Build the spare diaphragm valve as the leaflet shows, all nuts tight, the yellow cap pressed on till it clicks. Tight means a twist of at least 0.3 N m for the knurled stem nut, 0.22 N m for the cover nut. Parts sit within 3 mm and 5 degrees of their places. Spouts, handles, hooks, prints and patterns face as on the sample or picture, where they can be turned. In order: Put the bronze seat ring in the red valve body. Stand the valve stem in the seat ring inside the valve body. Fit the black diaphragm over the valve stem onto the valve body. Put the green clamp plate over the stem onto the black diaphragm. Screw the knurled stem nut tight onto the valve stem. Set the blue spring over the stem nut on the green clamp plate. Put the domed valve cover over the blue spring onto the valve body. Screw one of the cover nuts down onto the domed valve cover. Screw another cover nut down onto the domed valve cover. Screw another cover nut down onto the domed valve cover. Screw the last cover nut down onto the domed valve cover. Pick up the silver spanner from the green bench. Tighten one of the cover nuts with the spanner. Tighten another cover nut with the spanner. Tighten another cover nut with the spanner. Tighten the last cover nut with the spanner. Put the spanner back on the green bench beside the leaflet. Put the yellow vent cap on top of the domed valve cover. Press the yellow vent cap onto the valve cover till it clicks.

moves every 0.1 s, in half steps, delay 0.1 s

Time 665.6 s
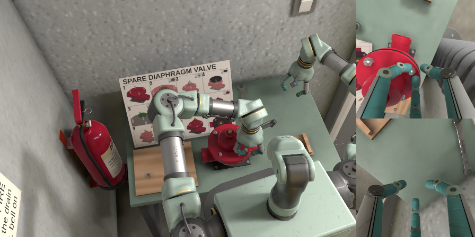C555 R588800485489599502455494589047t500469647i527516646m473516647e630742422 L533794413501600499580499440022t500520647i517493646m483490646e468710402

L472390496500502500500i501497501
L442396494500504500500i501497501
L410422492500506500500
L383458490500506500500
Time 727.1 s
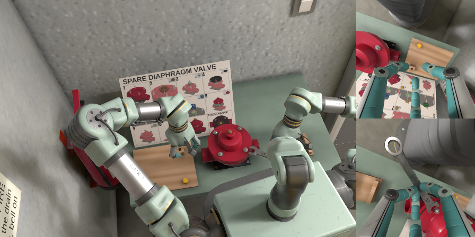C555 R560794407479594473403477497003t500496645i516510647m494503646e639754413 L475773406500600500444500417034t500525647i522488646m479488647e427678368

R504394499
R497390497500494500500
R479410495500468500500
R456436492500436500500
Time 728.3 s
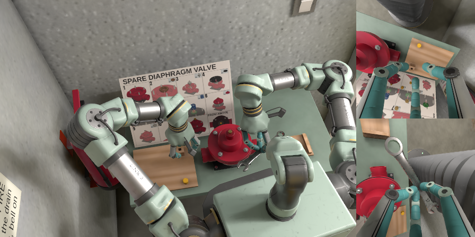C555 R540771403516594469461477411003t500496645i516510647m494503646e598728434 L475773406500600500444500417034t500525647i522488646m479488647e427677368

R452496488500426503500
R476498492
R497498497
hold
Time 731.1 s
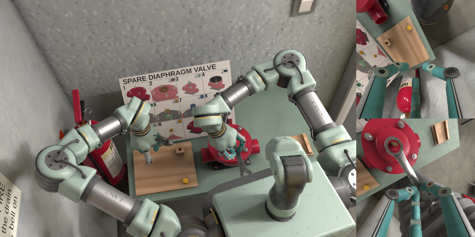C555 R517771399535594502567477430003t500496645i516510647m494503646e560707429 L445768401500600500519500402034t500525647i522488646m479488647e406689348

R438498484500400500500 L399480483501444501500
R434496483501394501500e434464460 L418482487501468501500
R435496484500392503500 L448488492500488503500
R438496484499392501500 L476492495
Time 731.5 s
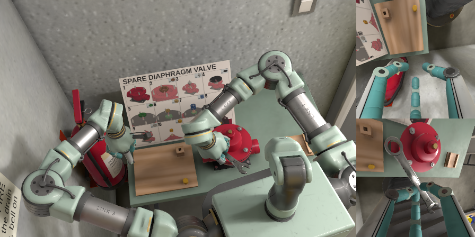C555 R506772397528594521595476479003t500496645i516510647m494503646e548700423 L427765398500600500549500413034t500525647i522488646m479488647e399695335

R440496486499392501500
R438498487500392500500
R437500486500394500500
R435502484500394500500
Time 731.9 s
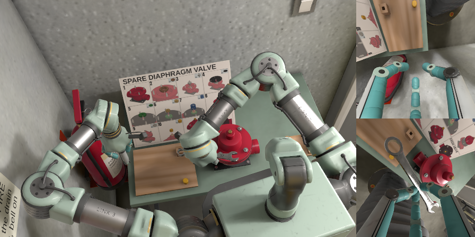C555 R494772396509594533588477541003t500496645i516510647m495503646e542695418 L425765398499600500549500413034t500525647i522488646m479488647e399695334

R447518487500406500500
R465542492500428503500
R485570495499456501500e490558515
R496590498499478501500
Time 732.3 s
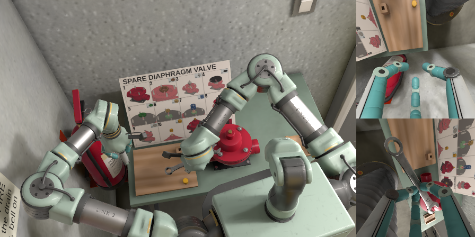C555 R484776394491594533555477580003t500496645i516510647m495503646e540695416 L425765398499600500549500413034t500525647i522488646m479488647e399695334

R500590497500492500500
R503578497
R503552497
R503532497
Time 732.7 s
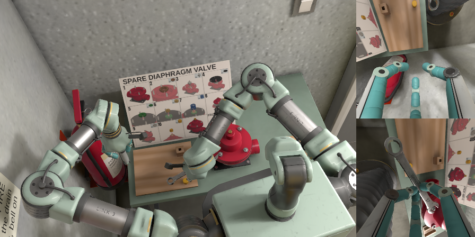C555 R484790394489594533550477583003t500496645i516510647m495503646e537706418 L425765398499600500549500413034t500525647i522488646m479488647e399695334

R503514497
hold
R503498500
hold
hold
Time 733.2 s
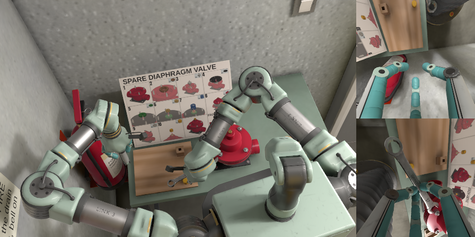C555 R484795394489594533550477583003t500496645i516510647m495503646e536709418 L425765398499600500549500413034t500525647i522488646m479488647e399695334

hold
hold
hold
R504496499 L504496499
R506496500 L506496500
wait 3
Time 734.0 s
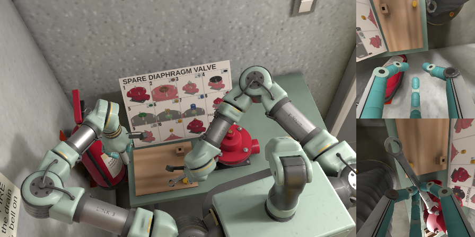C555 R484795394489594533550477583003t500496645i516510647m495503646e536709418 L425765398499600500549500413034t500525647i522488646m479488647e399695334

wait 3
R511500497
R517502498503500500500
R521504499
R518500502
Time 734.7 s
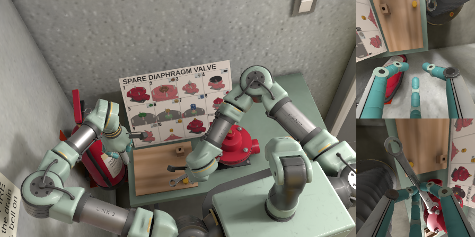C555 R486795394489594533550476583003t500496645i516510647m495503646e537709419 L425765398499600500549500413034t500525647i522488646m479488647e399695334

R511498503
R506496503
R500496503500502500500
R497496506500506500500
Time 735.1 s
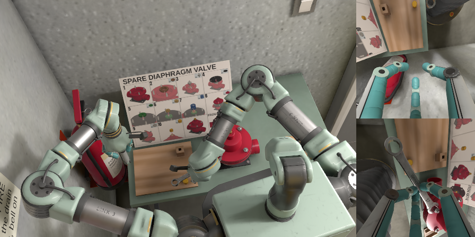C555 R487795395489594534550476583003t500496645i516510647m495503646e538709419 L425765398499600500549500413034t500525647i522488646m479488647e399695334

R491498514500516500500
R487498521500526500500
R484498526500534500500
R485496525500536500500
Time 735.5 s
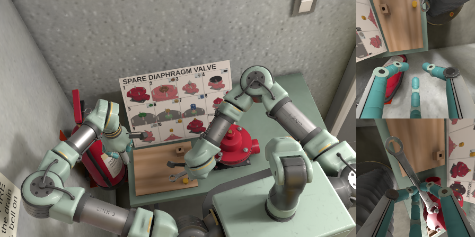C555 R485795398493594535559476577003t500496645i516510647m494503646e537710419 L425765398499600500549500413034t500525647i522488646m479488647e399695334

R491496520500526500500
hold
R504498502
R508498500
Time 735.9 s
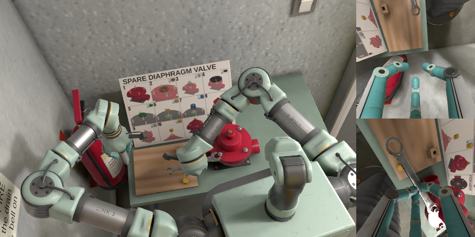C555 R484795401499594535569476568003t500496645i516510647m494503646e536711418 L425765398499600500549500413034t500525647i522488646m479488647e399695334

hold
hold
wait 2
R508496500
R515496505
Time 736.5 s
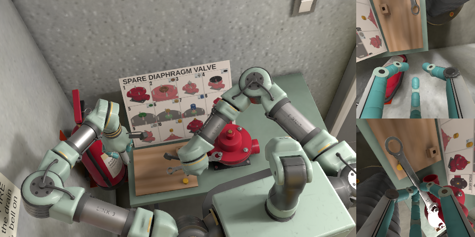C555 R484796401498594535569476568003t500496645i516510647m494503646e536711419 L425765398499600500549500413034t500525647i522488646m479488647e399695334

R521496508
R518498510500502500500
R508498514500514500500
R498498521500526500500
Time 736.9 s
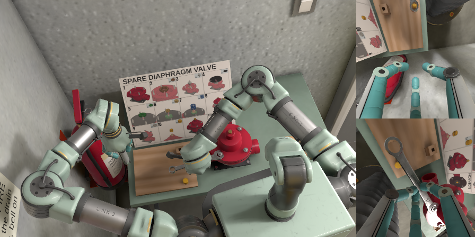C555 R487795402498594535569476568003t500496645i516510647m495503646e538710420 L425765398499600500549500413034t500525647i522488646m479488647e399695334

R492496527500536500500
R492496530501540499500
R495496530500540500500
R495496530501540501500
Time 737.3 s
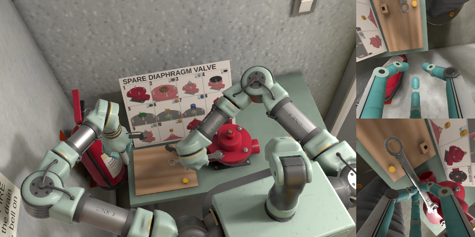C555 R486795407505594535580476554003t500496645i516510647m494503646e538711420 L425765398499600500549500413034t500525647i522488646m479488647e399695334

R498496530501538501500
R499498528501538501500
R502498528500536500500e499518501
R502498528500536500500e499520501
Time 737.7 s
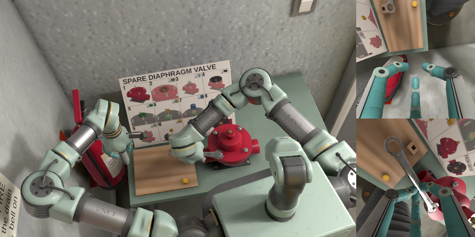C555 R485795412513594533591476534003t500496645i516510647m494503646e537713419 L425765398499600500549500413034t500525647i522488646m479488647e399695334

R505498528500534500500
R505498528500534500500 L504496499
R506496527500532500500
R506496524500530500500
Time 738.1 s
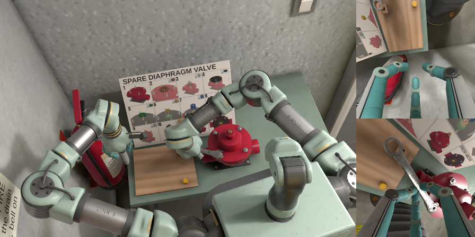C555 R485796416519594529596476514003t500496645i516510647m495503646e537716420 L425765398499600500549500413034t500525647i522488646m479488647e399695334

R508496520501526501500
R508498517501524501500
hold
R506498506500508500500
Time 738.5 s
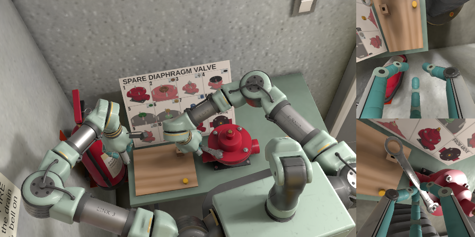C555 R486795420524594526597476498003t500496645i516510647m494503646e537717420 L426765398499600500549500413034t500525647i522488646m479488647e399695334

hold
R503496500
hold
hold
R505498509500510500500
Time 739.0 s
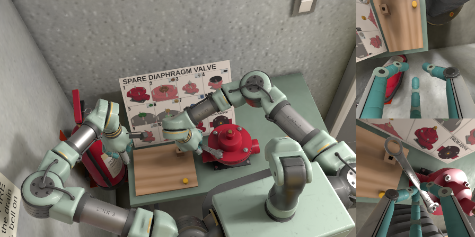C555 R487795421525594525597476494003t500496645i516510647m494503646e537717420 L426765398499600500549500413034t500525647i522488646m479488647e399695334

R510498516500520500500
R512498522500530500500
R514496523500530500500
R515496522500530500500
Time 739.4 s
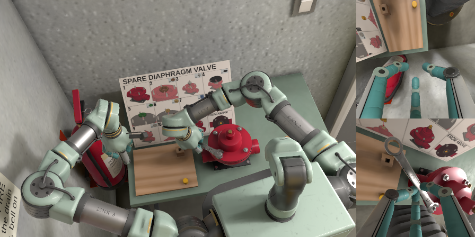C555 R488795423527594522596475485003t500496645i516510647m494503646e538717420 L426765398499600500549500413034t500525647i522488646m479488647e399695334

R514496520501528501500
R514498517501526501500
R514498514500522500500
R511498512500514500500
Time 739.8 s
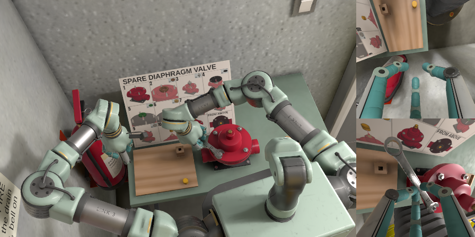C555 R490795426530594518592476470003t500496645i516510647m495503646e539718421 L426765398499600500549500413034t500525647i522488646m479488647e399695334

hold
hold
hold
hold
R508498506500512500500
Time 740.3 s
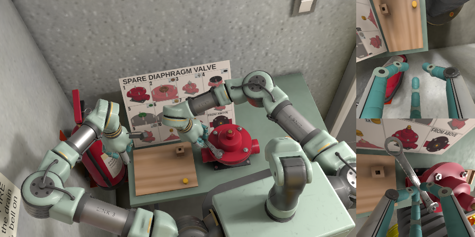C555 R491795427532594515590476464003t500496645i516510647m494503646e539719422 L426765398499600500549500413034t500525647i522488646m479488647e399695334

R512498513500520500500
R512498513
R510498507500510500500
hold
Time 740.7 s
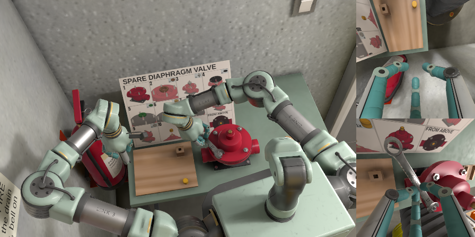C555 R492795429533594512587475457003t500496645i516510647m495503646e540719422 L426765398499600500549500413034t500525647i522488646m479488647e399695334

hold
hold
R500496497501492501500
R496496493501484501500
hold
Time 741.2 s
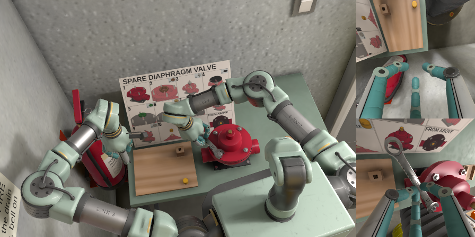C555 R492795428533594513587475458003t500496645i516510647m494503646e540719422 L426765398499600500549500413034t500525647i522488646m479488647e399695334

R497498497500496500500
R497498503
R494498506
R488496508
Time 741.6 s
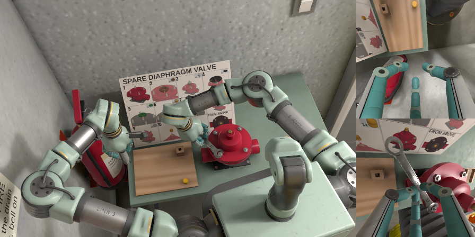C555 R490795429532594514589476461003t500496645i516510647m494503646e539719422 L426765399499600500549500413034t500525647i522488646m479488647e399695334

R484496512
R483496514
R483494511500498500500
R479486498501486501500
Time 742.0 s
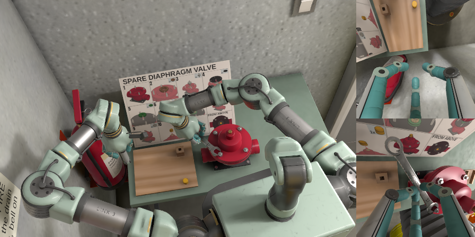C555 R487795431532594514589475461003t500496645i516510647m494503646e536719420 L426765398499600500549500413034t500525647i522488646m479488647e399695334

R472476485501470501500
R464474474501454501500
R458478465500444500500
R460484461500436500500
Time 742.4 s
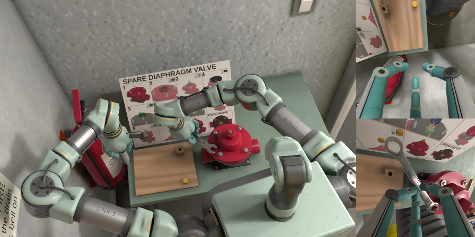C555 R482792429529594520594476478003t500496645i516510647m494503646e533717417 L426765398499600500549500413034t500525647i522488646m479488647e399695334

R463488458500430500500e482494487
R470490457500426500500e494492494
R478490457500422500500
R491492459500418500500
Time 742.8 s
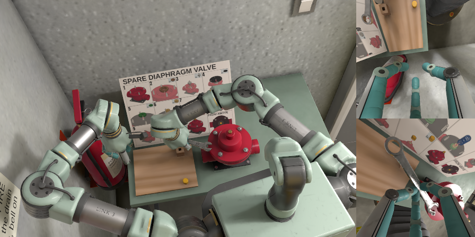C555 R475791422518593530595475518003t500496645i516510647m494503646e530714415 L426765398499600500549500413034t500525647i522488646m479488647e399695334

R504494460499418501500
R519496462499418501500
R531496465499420501500
R543498470500422500500
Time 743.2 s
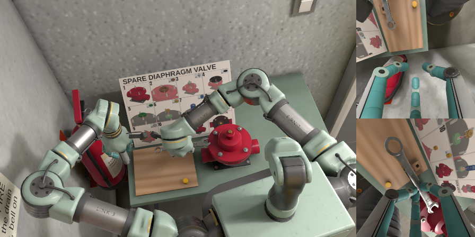C555 R474790416501594535575476562003t500496645i516510647m494503646e535711417 L426765398499600500549500413034t500525647i522488646m479488647e399695334

R552500473500426500500
R557502479500432500500
R557502482500438500500
R553506486500446500500
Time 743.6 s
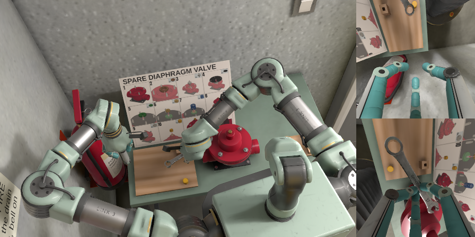C555 R482791412486594532541476588003t500496645i516510647m494503646e545707423 L426765398499600500549500413034t500525647i522488646m479488647e399695334

R547508488500456500500
R537514492500468500500
R526518495499480499500
R514516495499490499500
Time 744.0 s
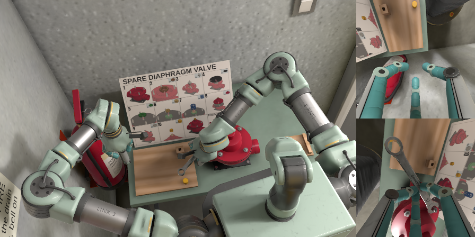C555 R490793410478593528517475595003t500496645i516510647m494503646e555706427 L426765398499600500549500413034t500525647i522488646m479488647e399695334

hold
R503500497500498500500
hold
hold
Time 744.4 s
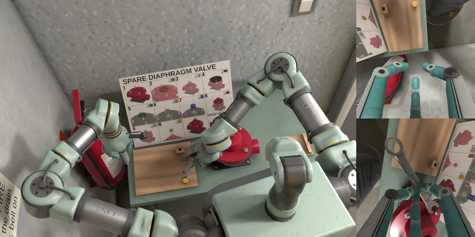C555 R490795409478594526513476596003t500496645i516510647m494503646e556708428 L426765398499600500549500413034t500525647i522488646m479488647e399695334

hold
R510500502504500502500
R516504502508500503500
R518504505
R514500506
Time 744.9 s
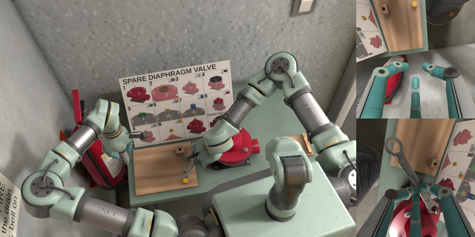C555 R492795410477593529513473596003t500496645i516510647m494503646e556708428 L426765398499600500549500413034t500525647i522488646m479488647e399695334

hold
R503498503
R499498501
R494498503500504500500
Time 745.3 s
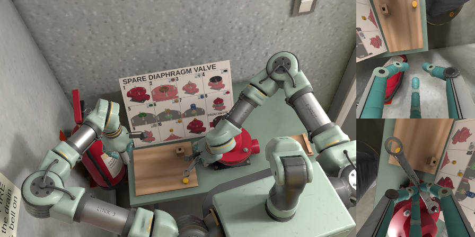C555 R493796411476592530513473595003t500496645i516510647m494503646e558708429 L426765398499600500549500413034t500525647i522488646m479488647e399695334

R487496507500516500500
R478496512501526501500
R473496518501534501500
R474498519501536501500
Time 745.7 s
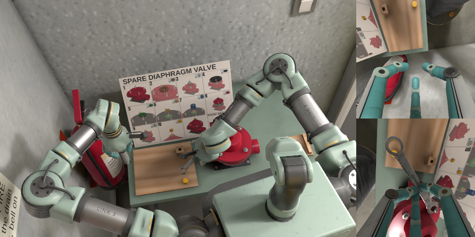C555 R490796413479592532523473593003t500496645i515510647m494503646e555708428 L426765398499600500549500413034t500525647i522488646m479488647e399695334

R483496514500526500500
hold
R503496503
R507498502
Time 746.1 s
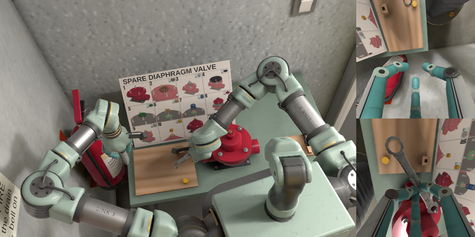C555 R487796415484592535536473589003t500496645i516510647m494503646e551709426 L425765398499600500549500413034t500525647i522488646m479488647e399695334

R507498502
hold
R504496499
hold
hold
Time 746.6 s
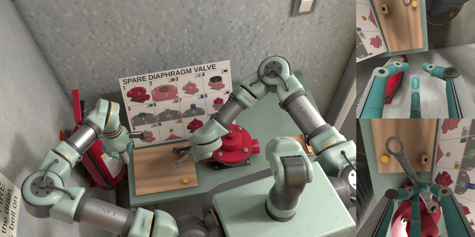C555 R488796416484592535536473589003t500496645i516510647m494503646e551709426 L426765398499600500549500413034t500525647i522488646m479488647e399695334

hold
R507498504
R512498510
R514498514
R511496514500502500500
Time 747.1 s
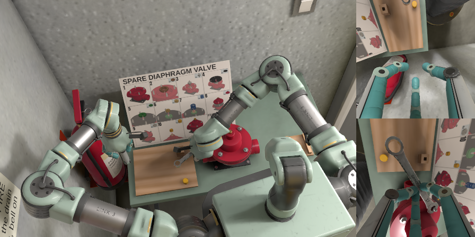C555 R489796417484592535536473589003t500496645i516510647m494503646e552709427 L426765398499600500549500413034t500525647i522488646m479488647e399695334

R501496516501514501500
R490496518501526501500
R480498519500536500500
R477498522500540500500e468520489
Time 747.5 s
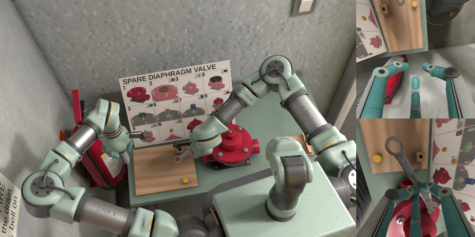C555 R488796420487592536544473585003t500496645i516510647m494503646e552709427 L426765398499600500549500413034t500525647i522488646m479488647e399695334

R478498524500540500500
R484496524501538501500
R485496525501536501500
R488496525501536501500
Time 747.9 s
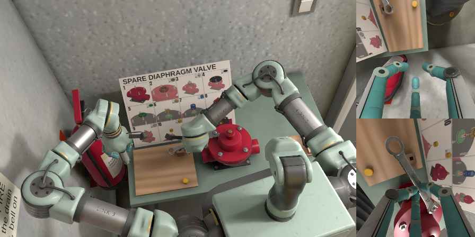C555 R485796424496592538563473572003t500496645i515510647m494503646e547712425 L426765398499600500549500413034t500525647i522488646m479488647e399695334

R489498527500536500500
R491496525500536500500
R491498525500534500500
R494496525501532501500
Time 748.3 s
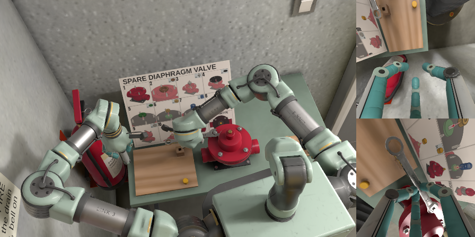C555 R483796428504592538576473559003t500496645i516510647m494503646e543714423 L426765398499600500549500413034t500525647i522488646m479488647e399695334

R495496524501530501500
R497496523501528501500
R498496521500526500500
R500498520500524500500
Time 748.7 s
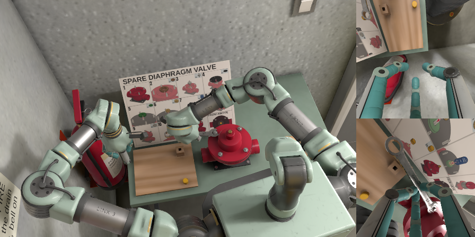C555 R482796433512592536587473541003t500496644i516510647m494503646e540715422 L426765398499600500549500413034t500525647i522488646m479488647e399695334

hold
R500498506
hold
R501496501501500501500
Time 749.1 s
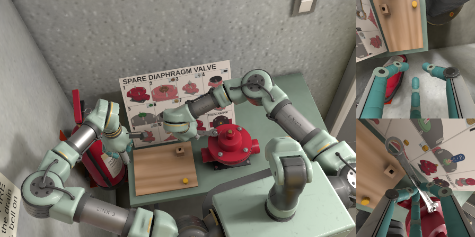C555 R481796435515592535590473533003t500496644i516510647m494503646e538716421 L426765398499600500549500413034t500525647i522488646m479488647e399695334

hold
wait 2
R500496508500510500500
R501496518500520500500
R502498526501530501500
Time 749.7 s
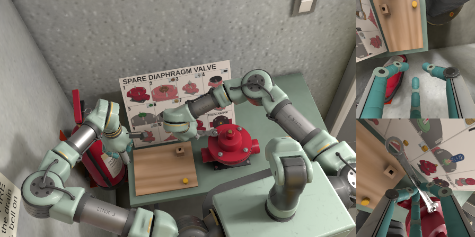C555 R481796436516592535591473532003t500496644i515510647m494503646e538716421 L426765398499600500549500413034t500525647i522488646m479488647e399695334

R502498526501530501500
R504496524503530500500
R504496524501528499500
R505496523501526501500
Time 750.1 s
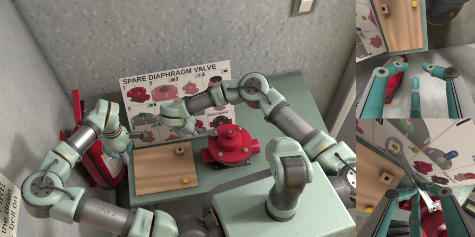C555 R482796440522592531595473515003t500496644i516510647m495503646e536718419 L426765398499600500549500413034t500525647i522488646m479488647e399695334

R507496521501522501500
R505496514501514501500
hold
hold
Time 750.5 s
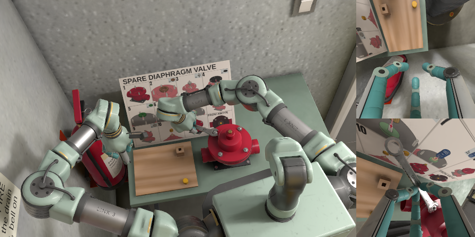C555 R482796443526592528596473503003t500497644i516510647m495504646e534719418 L426765398499600500549500413034t500525647i522488646m479488647e399695334

hold
hold
R500496497501492501500
R499496490501486501500
R499496493
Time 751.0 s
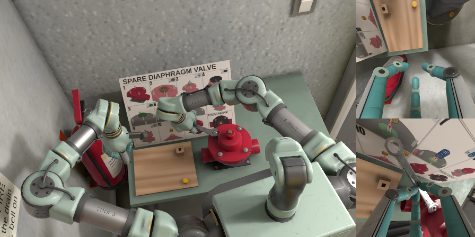C555 R482796443526592528596472502003t500497644i516510647m495504646e534719418 L426765398499600500549500413034t500525647i522488646m479488647e399695334

R499498496500494500500
R497498500
R493496501
R484496501
